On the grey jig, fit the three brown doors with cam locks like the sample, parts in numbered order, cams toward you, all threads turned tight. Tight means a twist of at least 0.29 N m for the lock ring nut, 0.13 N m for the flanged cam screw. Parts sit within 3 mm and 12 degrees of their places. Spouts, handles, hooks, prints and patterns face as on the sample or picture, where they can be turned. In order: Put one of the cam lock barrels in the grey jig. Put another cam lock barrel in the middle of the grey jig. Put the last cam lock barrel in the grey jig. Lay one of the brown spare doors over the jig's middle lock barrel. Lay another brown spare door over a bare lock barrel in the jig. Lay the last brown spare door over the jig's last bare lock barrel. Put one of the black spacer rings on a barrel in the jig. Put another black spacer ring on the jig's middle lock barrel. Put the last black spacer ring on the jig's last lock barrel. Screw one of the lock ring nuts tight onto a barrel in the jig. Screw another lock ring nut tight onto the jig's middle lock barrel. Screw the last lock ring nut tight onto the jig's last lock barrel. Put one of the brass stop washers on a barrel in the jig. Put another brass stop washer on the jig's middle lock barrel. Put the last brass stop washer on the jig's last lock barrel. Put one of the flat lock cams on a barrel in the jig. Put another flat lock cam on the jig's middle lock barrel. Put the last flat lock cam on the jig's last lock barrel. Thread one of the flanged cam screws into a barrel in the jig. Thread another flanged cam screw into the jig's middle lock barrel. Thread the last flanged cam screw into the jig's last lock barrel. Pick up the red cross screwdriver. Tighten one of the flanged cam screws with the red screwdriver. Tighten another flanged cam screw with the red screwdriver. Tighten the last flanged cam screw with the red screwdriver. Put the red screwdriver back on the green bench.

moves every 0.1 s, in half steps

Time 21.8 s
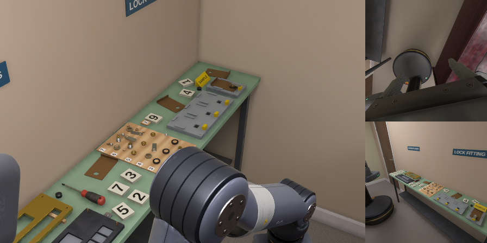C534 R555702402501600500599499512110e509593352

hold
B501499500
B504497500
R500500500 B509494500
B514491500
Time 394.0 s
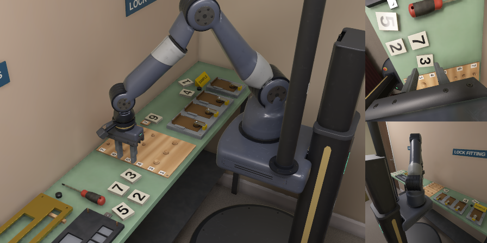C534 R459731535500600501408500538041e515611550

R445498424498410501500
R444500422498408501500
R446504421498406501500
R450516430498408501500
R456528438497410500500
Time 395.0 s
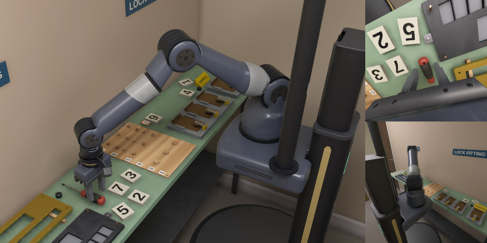C534 R440742507500600500446500416041e502633535

hold
hold
R503498500
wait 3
R504496502
hold
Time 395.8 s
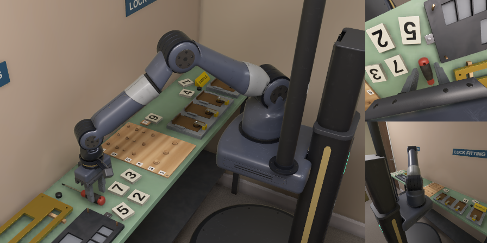C534 R440743508500600500447500415041e502633535

hold
R501500502
hold
R501500502
R503504500
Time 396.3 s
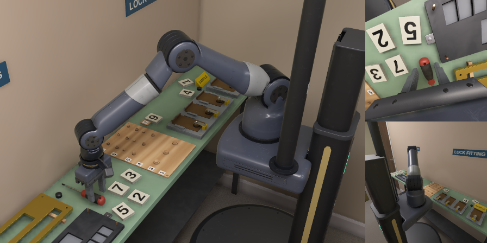C534 R440743508500600500447500415041e502633535

R504508502500498500500
R506510501
R504510502
R503510500
R503510500
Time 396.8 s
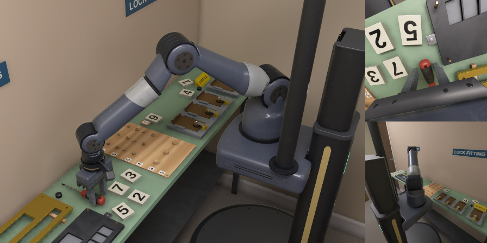C534 R440747508500600500448501415041e501635534

R503508500
R501508502
R501510502
R501510502
R503510500
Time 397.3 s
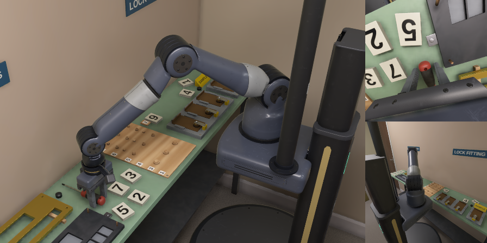C534 R441750508500600500448500415041e500636534

R503508500
R501508502
R500508500
R501498502
hold
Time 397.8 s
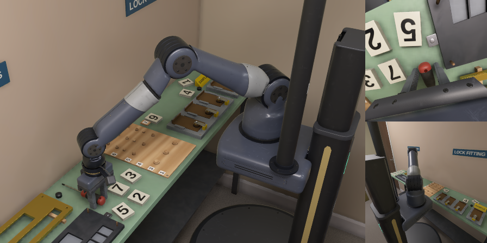C534 R441751508500600500448500415041e500637534

hold
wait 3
R500498500500500500460
hold
hold
hold
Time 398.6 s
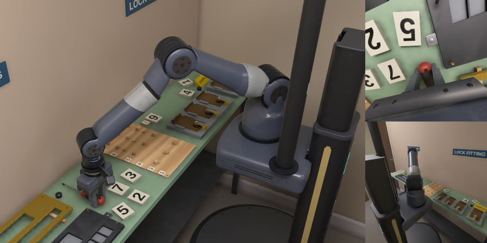C534 R440751508500600500448501415028e499638534

hold
hold
R503486500
R503470500
R503454500
R501444502498500501500
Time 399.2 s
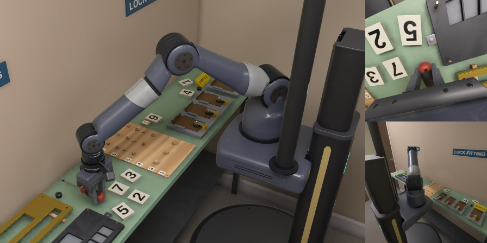C534 R441745508500600500448500415027e501634535

R500430500497506502500
R501418502495514504500
R504408502491522504500
R506400505486530505500
R512398513484536504500
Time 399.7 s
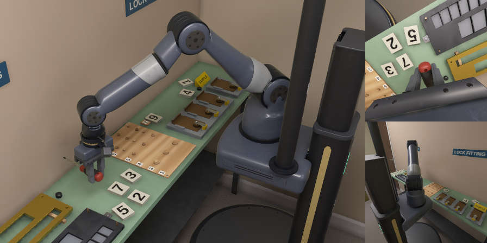C534 R441723508496600493435492424027e509620540

R519402523482538506500
R532418541481538504500
R543436556480540502500
R553460570478540501500
R557484575478538501500
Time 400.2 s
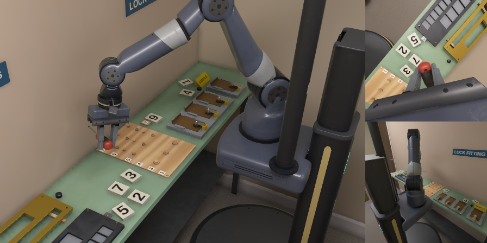C534 R450704520488597477413478455027e526602553

R558494581477538499500
R559496578478536496500
R559498578478536496500
R559498578476536495500
R560496580475536493500
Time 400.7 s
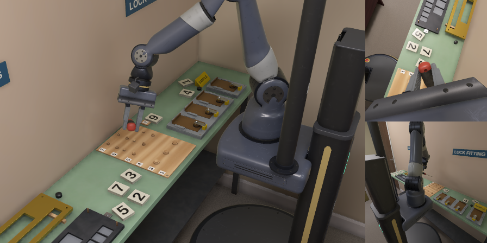C534 R466703542479590462403475494027e540593566

R560496580475534493500
R559496578474534491500
R559496578473534490500
R555498576473532490500
R551500571473530490500
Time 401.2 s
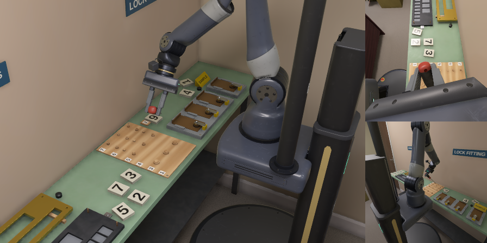C534 R481702563471580448406486530027e549590576

R544504557477526489500
R536508546480522490500
R525512531484514492500
R514514519491508494500
R506510508
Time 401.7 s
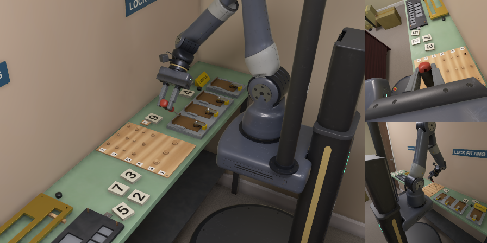C534 R490705575467573441412500548027e548592584

hold
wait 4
R500500500
hold
hold
hold
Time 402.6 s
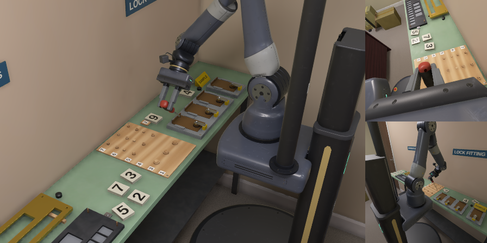C534 R490706575467574441412500548027e548592584

R501522502
R501544502
R501554502
R502552499
R502554499
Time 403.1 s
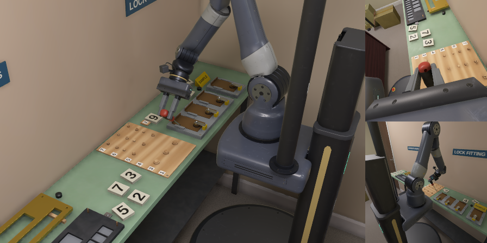C534 R489716575467573440412500548027e539597590

R501550502
R501530502
R501508502
hold
hold
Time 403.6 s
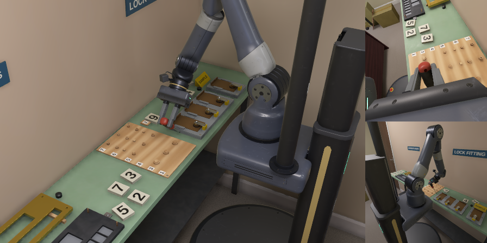C534 R489723575467574441412500548027e533601594

R503498500500500500508
R504500502
R504504505
R505506506
R505508506500500500508
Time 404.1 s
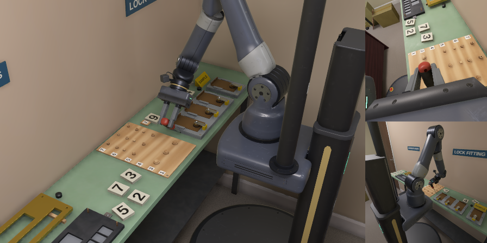C534 R490724576467574441412500548028e532601595

R506508508
R506506508
R506506508
R505508506
R505508506
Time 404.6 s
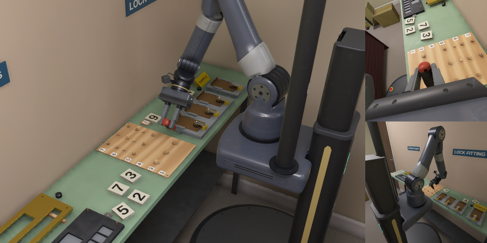C534 R491726577467573440412500548028e531603598

R500498500
R501498502
hold
hold
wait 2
R505490511509500496500
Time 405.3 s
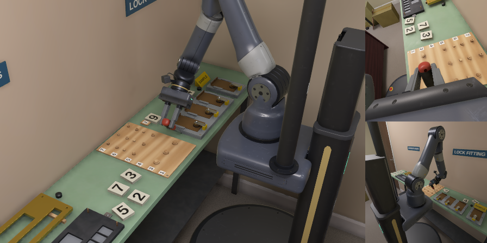C534 R491726577467573440412500548028e532603597

R511480522519500492500
R518476529527500486508
R522474534532500482500
R522474538532500482500
R522478541532500482500
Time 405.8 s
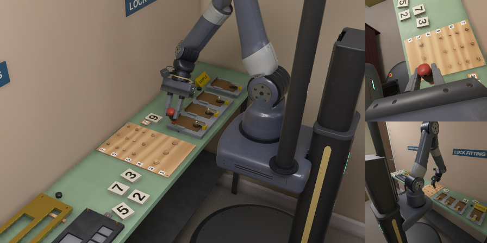C534 R495720585478589460413500548028e543594587

R525482541532500482500
R524484544532500482500
R525488541532500482500
R523492542532500482500
R520494538528500485500
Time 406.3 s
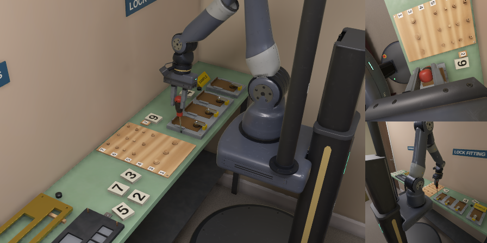C534 R501716596493599487413500549027e550590580

R518496532523500488508
R514498522516500491500
R509500513508500494500
R505500506505500496500
hold
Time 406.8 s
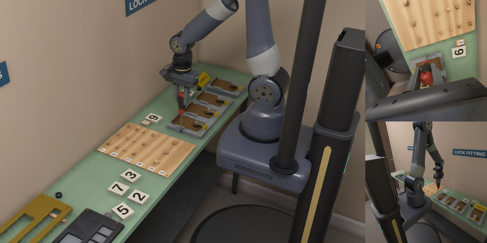C534 R504716602499600500413500549027e551590579

hold
hold
hold
R503488500502500499490
R503472500
R501458502
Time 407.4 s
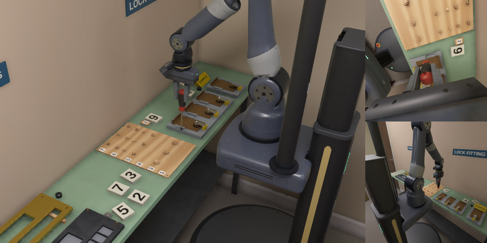C534 R504712602500600501413500549027e553589578

R505452506
R517456527
R530466545
R536482553
R531496547
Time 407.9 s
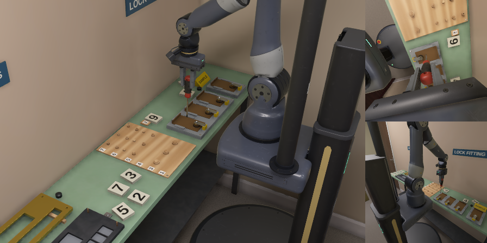C534 R510703611500600500413500549026e562587576

R523506535500500500500
R514510522
R508506511
hold
hold
R500500500
